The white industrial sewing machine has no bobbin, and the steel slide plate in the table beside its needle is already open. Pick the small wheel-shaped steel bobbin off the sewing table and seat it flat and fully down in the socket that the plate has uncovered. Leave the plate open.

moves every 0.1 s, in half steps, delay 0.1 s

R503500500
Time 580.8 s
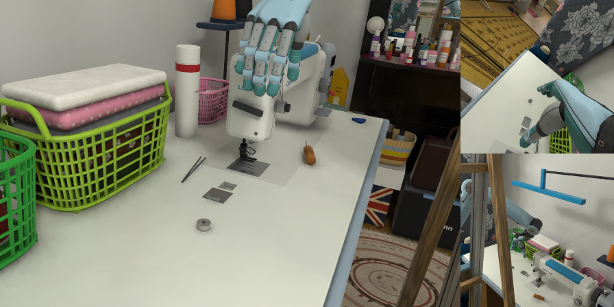C523 R521528391500600500458500409096t515488623i521606624m504606625r487607622l472604602e555433339

Rm500498500
Ri498500500m500481499r500489501l500498501
Ri496500500m500456485r500458494l502476507
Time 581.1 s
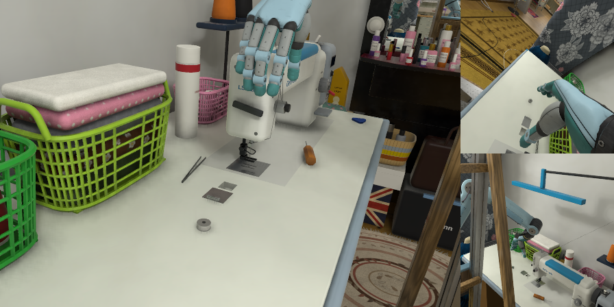C523 R521528391500600500458500409096t515488623i521606624m504604625r487606622l472604602e555433339

R502502501i495500500m502446462r502437467l506446496
Rm502461457r503451448l507440468
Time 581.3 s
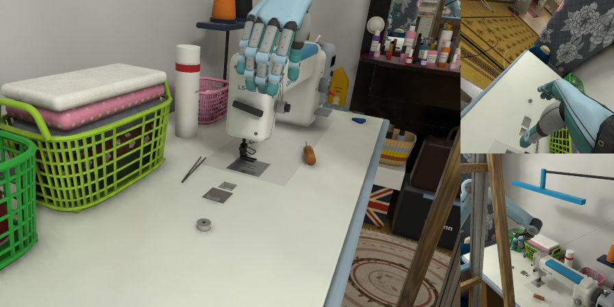C523 R521528391500600500458500409085t515488623i518605624m504570616r487575619l473587608e555433339

Ri498500500m502484470r502479458l505464455
Rl501490466
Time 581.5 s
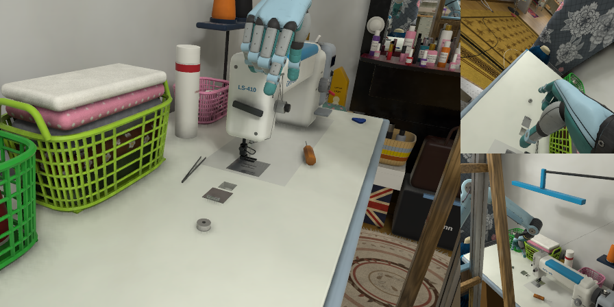C523 R521528391500600500458500409071t515488623i516604624m506545584r490540580l478540585e555433339

Rm500499494
Ri500499500m500500496r500501495l500501494
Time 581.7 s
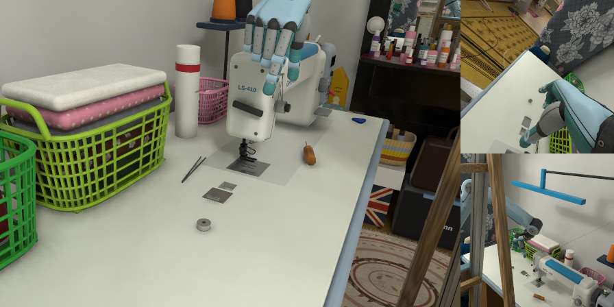C523 R521528391500600500458500409071t515488623i515605624m506544578r490539570l478538564e555433339

R498510496500510500500t500503501i500496501
R490526490500524500500t500507501i500494501
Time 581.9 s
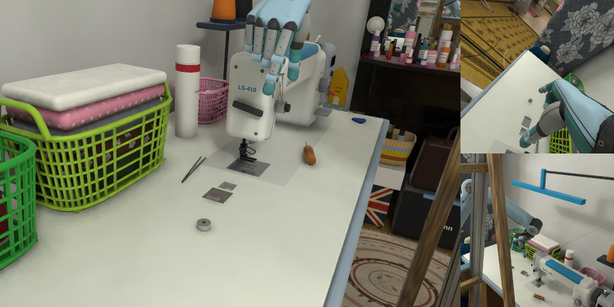C523 R521529391500600500458500409071t515488623i515604624m506544575r490540568l478539561e555433339

R480548480500536500500t500510501i500492501
R469570471500542500500t500511500i500490500
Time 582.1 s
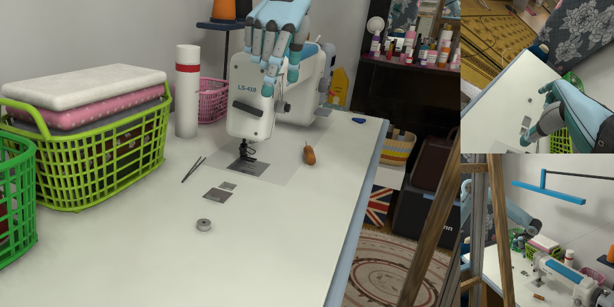C523 R520531390500600500452500413063t515493624i515600625m506544575r490540566l478539560e555433338

R462584465500546500500t500509499i500490496
R457592461502546501500t500509494i500490491
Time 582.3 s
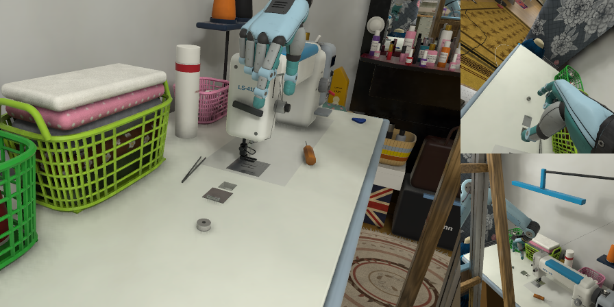C523 R517536388500600500441500419052t515500624i515592625m506544575r490540566l478539560e553435337

R455596460502546501500t500510488i500491487
R455598457502546501500t500511484i500491487
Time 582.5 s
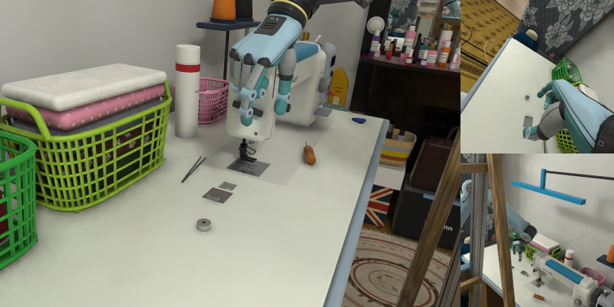C523 R513544385500600500431500427042t515507621i516585618m506544575r490540566l478539560e550436335

R453596456500546500500t501509488i500496492
R452596455500546500500t500505494i500496496
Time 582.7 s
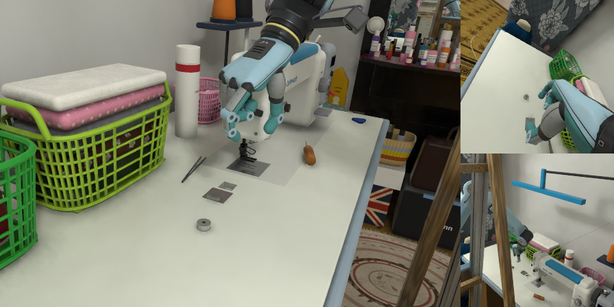C523 R509552381500600500422500437032t516514610i516579610m506544575r490540566l478539560e546439333

R450592456500548500500t499499501i500500499
R452586457502548501500t500504499i501494498m500500498r500500499l500500499
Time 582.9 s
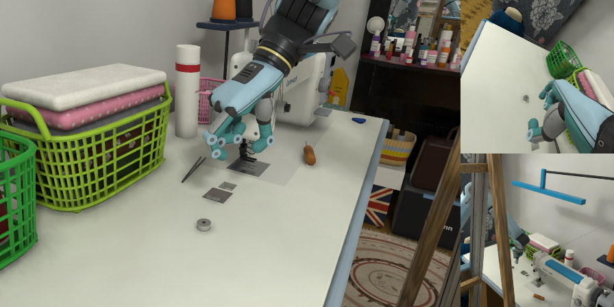C523 R505560378501600500415500448028t516517607i516577608m506544575r490540566l478539560e542442331

R455574460502546501500t500502499i500498500m500500499r501500500l501500500
R462562465502546501500t500503499i500497499r500500499l501500500
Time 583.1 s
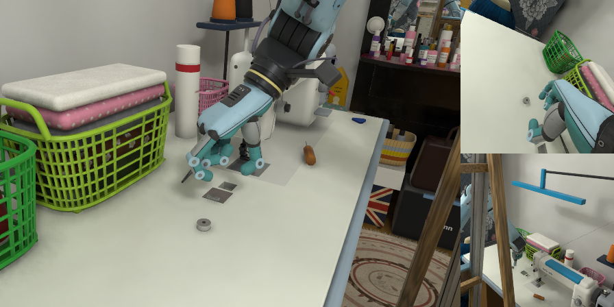C523 R501567374501600500409501460026t516518607i516575607m506544573r490540566l478539559e539444329

R473546473502546501500t501500500i500501501m500500501r500500501
R484530482502546501500
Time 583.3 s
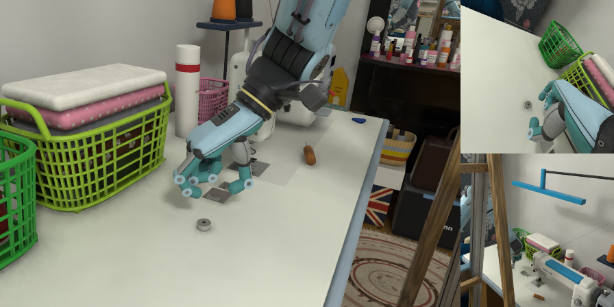C523 R497571371501600500404501472024t516519607i516574607m506544573r490540566l479539559e537446326

R493516489502538501500t500499500
R497508495
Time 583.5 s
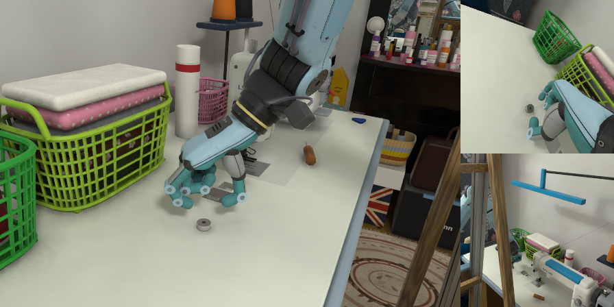C523 R496574370501600500401501484025t517519607i516575608m506544574r490540566l479539559e536446324

hold
hold
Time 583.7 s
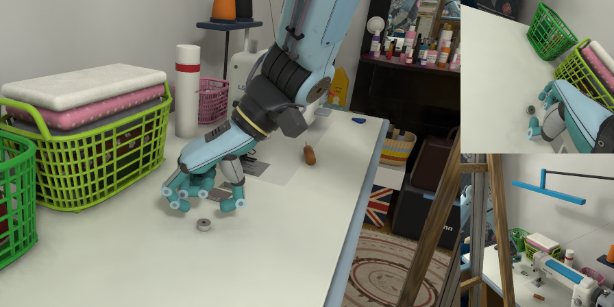C523 R496574370500600500400500491026t516519607i516575608m506544574r490540566l479539559e536446323

hold
R503502500
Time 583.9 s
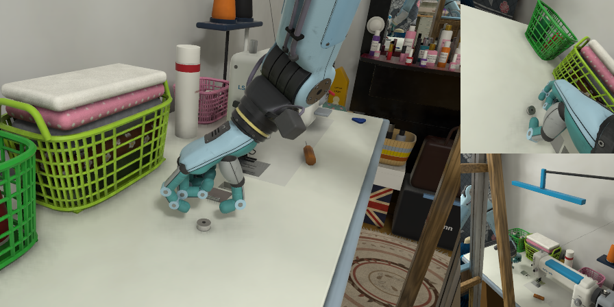C523 R496574370500600500400500491026t516518607i516575608m506544574r490540566l479539559e536446323

R501512498t500504500i500496500
R500524497499500502500t501505500i501495500
R498534499i501495500
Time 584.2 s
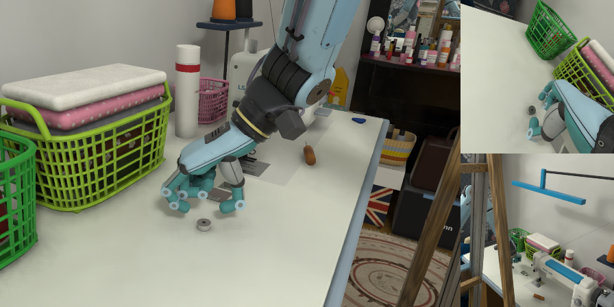C523 R496575369500600500400500491023t516520607i517573608m506544574r490540566l479539559e535447323

R498534499i501495500
R498526499i500495500
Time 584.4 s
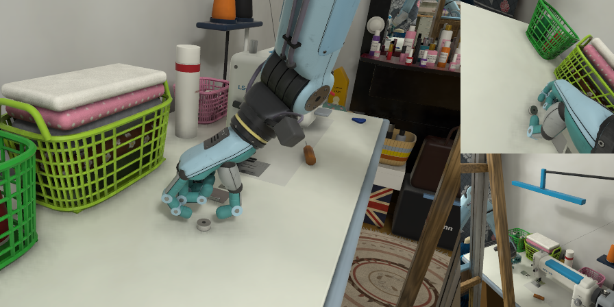C523 R495578369500600500400500491018t517523607i517570608m506544574r490540566l479539559e533449324

R501518498t500502499i500495500
Rt500503499i500495500
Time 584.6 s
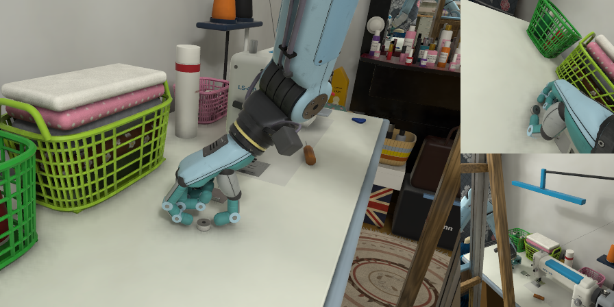C523 R495580369500600500400500491016t517524607i517566608m506544574r490540566l479539559e532451324

Rt500504500i500495500
Rt501504500i501495500
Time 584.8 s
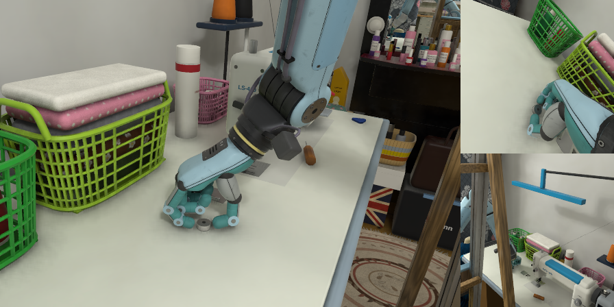C523 R495581369500600500400500491012t517526606i518563608m506544574r490540566l479539559e532451324

Rt501504500i501495500
Rt500504500i500497500
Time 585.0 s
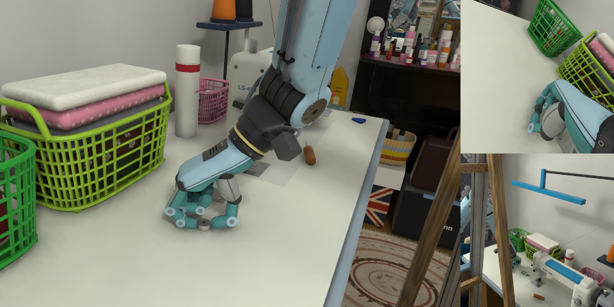C523 R495581369500600500400500491009t517528606i518561608m506544574r490540566l479539559e532451324

Rt500500499i500498498m500500499r500500499
Rt500501499m500500497r500500497l500500498
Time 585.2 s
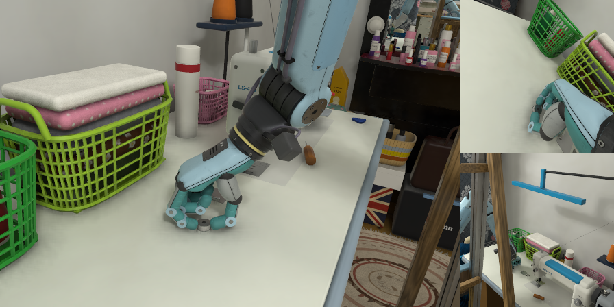C523 R495581369500600500400500491008t517529607i518561609m506544574r490540566l479539559e532451324

Rt500503499i501495498
Rt500503499i501496499m500500497r500500497l500500497
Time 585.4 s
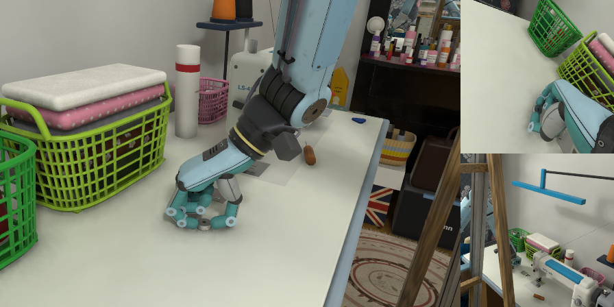C523 R495581369500600500400500491008t518529606i518561608m506544572r490540565l479539558e532451324

Rt500502499m500500497r500500497
Rl500501498
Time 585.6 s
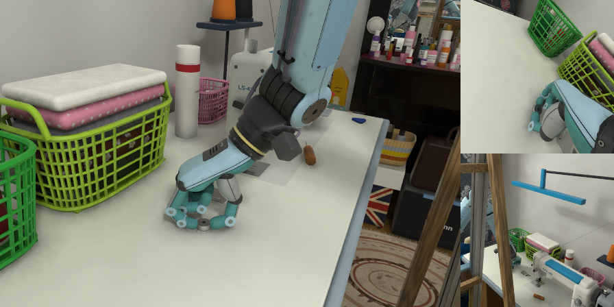C523 R495581369500600500400500491008t518530607i518561609m506544570r490540563l479539557e532451324

Rr500501498
hold
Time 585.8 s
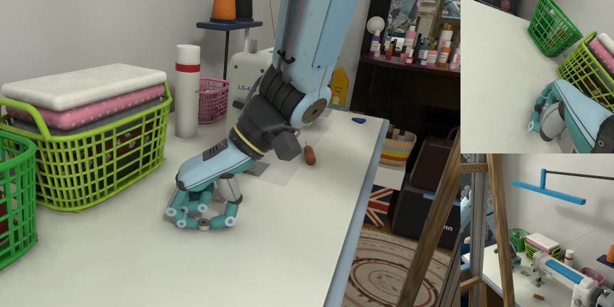C523 R495581369500600500400500491008t518530607i518561609m506544569r490541561l479540555e532451324

hold
R503504500
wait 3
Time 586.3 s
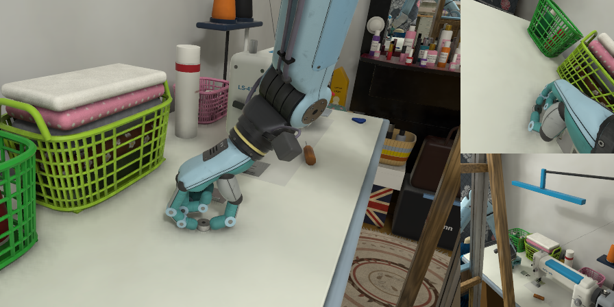C523 R495581369500600500400500491007t518530607i518561609m506544569r490541561l479540555e532451324

R505488504500504500500
R507474511503510500500
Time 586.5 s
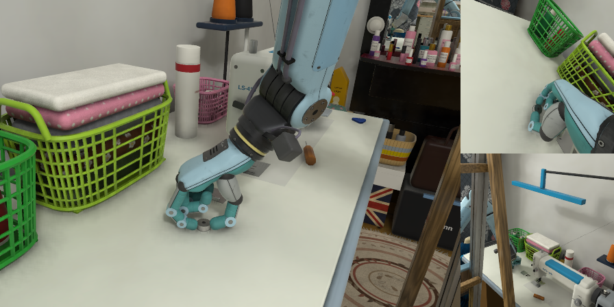C523 R495581369500600500400500491007t518530607i518561609m506544569r490541561l479540555e532451324

R511464534506518499500m500500499
R517464559508526499500
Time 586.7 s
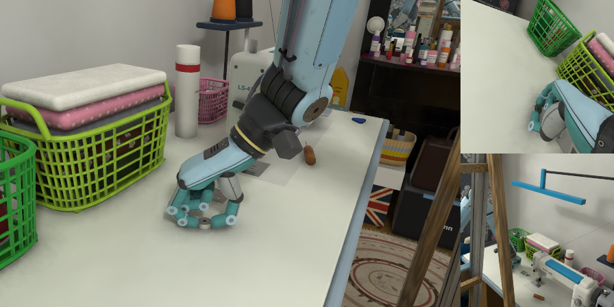C523 R496579370500600501400500494007t518530607i518561609m506544569r490541561l479540555e534448323

R524478590511532499500
R530490607512534497500
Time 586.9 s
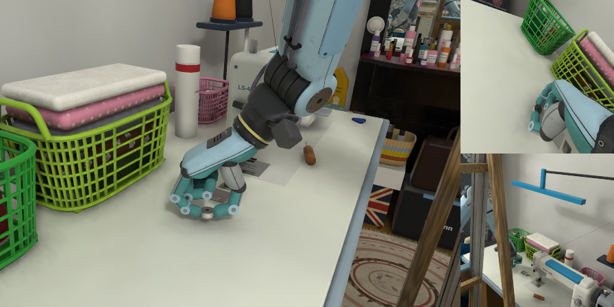C523 R497576375500600503400500502007t518530607i518561609m506544568r490541561l479540555e535447324

R531500616512534497500
R531502613512534497500
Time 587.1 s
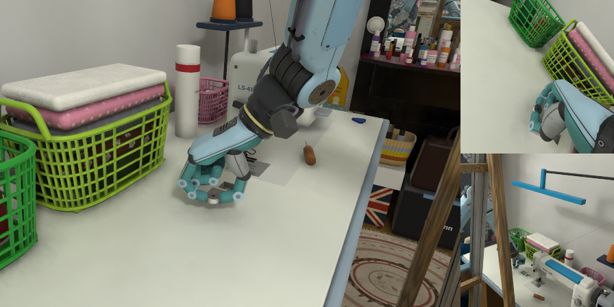C523 R499575384502600506401501511007t518530607i518561609m506544568r490541561l479540555e535448327

R526502597511534499500
R522502578511534499500
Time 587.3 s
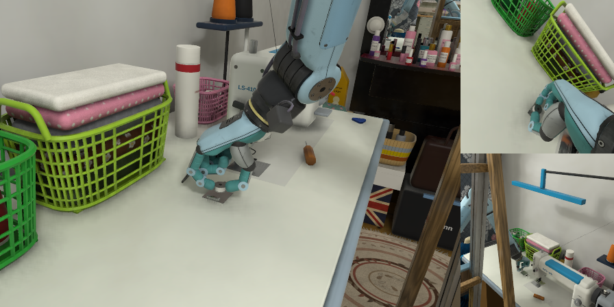C523 R502575393503600509402501521007t518530607i518561609m506544568r490541561l479540555e534449329

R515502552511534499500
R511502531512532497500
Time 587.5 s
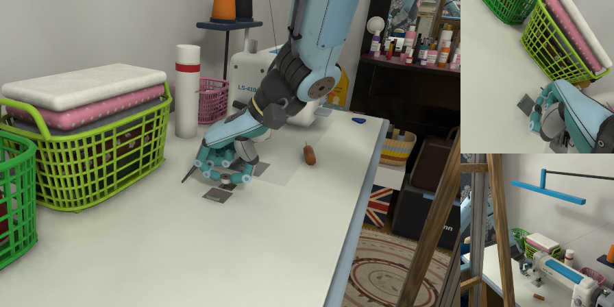C523 R503575400505599512405501530007t518530607i518561609m506544568r490541561l479540555e533451329

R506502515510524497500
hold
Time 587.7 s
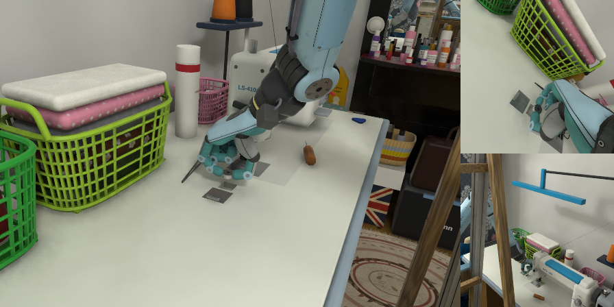C523 R504575402507599514408501539007t518530607i518561609m506544568r490541561l479540555e532451327

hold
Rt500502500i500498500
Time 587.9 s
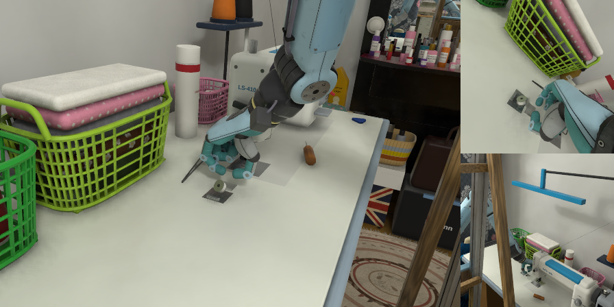C523 R504575403508599515409500542004t518531606i519557607m506544568r490541561l479540555e531452326

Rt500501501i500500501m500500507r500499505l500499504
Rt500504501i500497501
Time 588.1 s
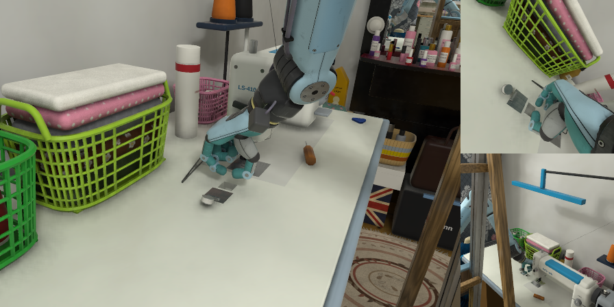C523 R504575403508598516409500542003t518532606i519556607m506544568r490541561l479540555e531452326

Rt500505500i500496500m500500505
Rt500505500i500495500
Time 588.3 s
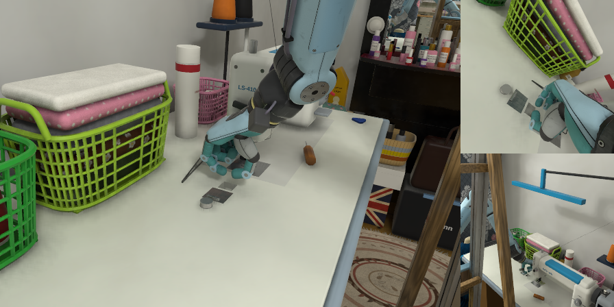C523 R504575403508598516409500542001t518534607i519555608m506543574r491540565l478539559e531452326

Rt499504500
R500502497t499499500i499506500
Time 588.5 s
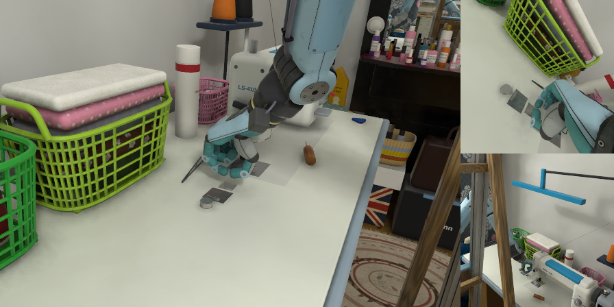C523 R504575403508598516409500542000t518537607i519552608m506543574r490540566l478539559e531452326

R494502485495500503500t500494500i499510500
R486502466491500505500t500491500i498513500
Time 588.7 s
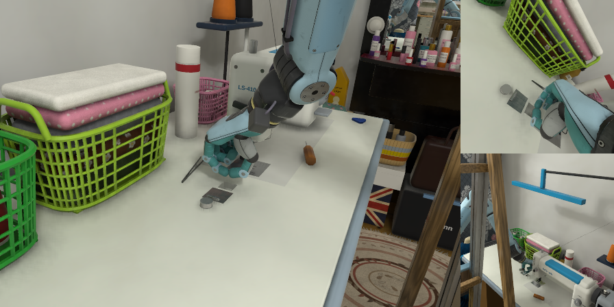C523 R504575402508598516409500542000t517537607i519555608m506543574r490540566l478539559e531452325

R475502445488500506500t500489500i499512500
R467504429487500507500t499489500i498511500
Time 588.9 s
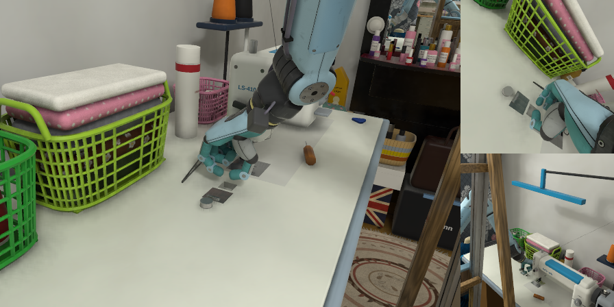C523 R503575400506599513409500542008t517530607i518564608m506543574r490540566l478539559e532451325

R464504426487500507500t499490502i499509500
R469504433485500506500t499494500
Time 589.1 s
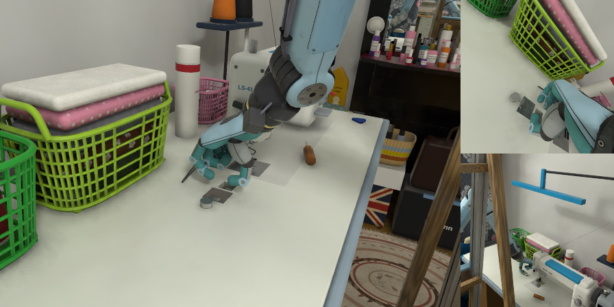C523 R500576394504599509409500542019t517523607i517571608m506543574r490540566l478539559e533449323

R479502453485500506500
R488502470485500506500t500499499
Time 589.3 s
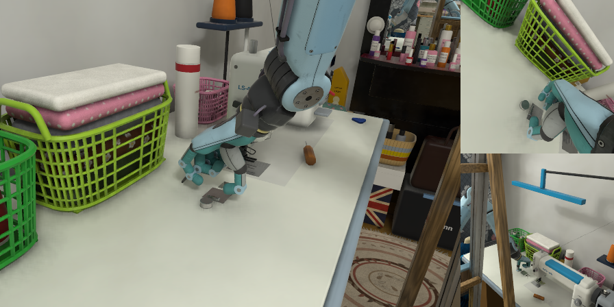C523 R497576388503600505409500542024t516519607i516574608m506543574r490540566l478539559e534448322

R495500486
hold
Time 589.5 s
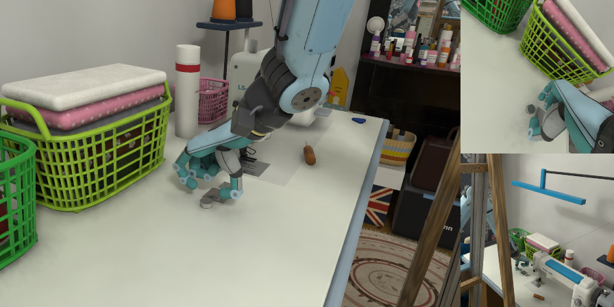C523 R496576386501600501409500542025t516519607i516575608m506543574r490540566l478539559e535448324

hold
hold
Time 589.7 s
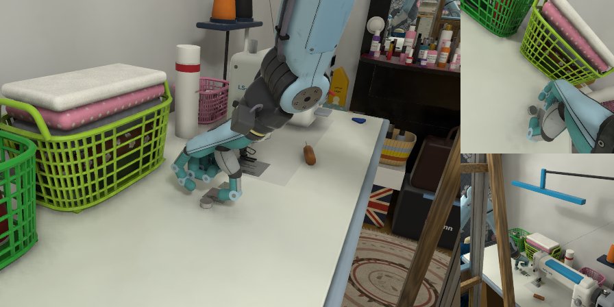C523 R495576385500600500409500542025t516519607i516575608m506543574r490540566l478539559e535447324

R501502498i500499500
R501510498t500504500i500496500
R500518497t501505500i501495500
